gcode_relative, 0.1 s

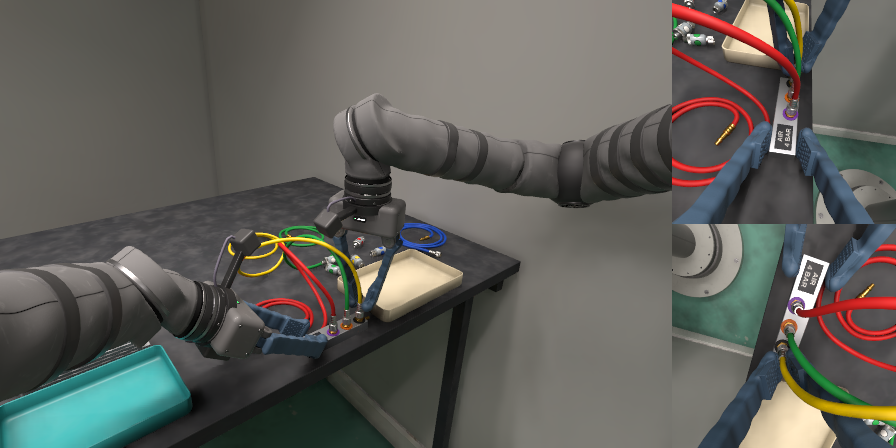R 459 -296 50, 1 0 -100, 100 8 1, 6. L 499 -202 25, -31 -75 -59, -92 38 0, 27. Camera 234 183 396, 46 -80 -39, -86 -50 1

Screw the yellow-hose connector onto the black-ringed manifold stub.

T1 G91 G1 X-1.7 Y0.9 Z-0.1 A0.0 B0.0 C-11.8 S0.0
T2 G91 G1 X0.0 Y0.0 Z0.0 A0.0 B0.0 C0.0 S16.9
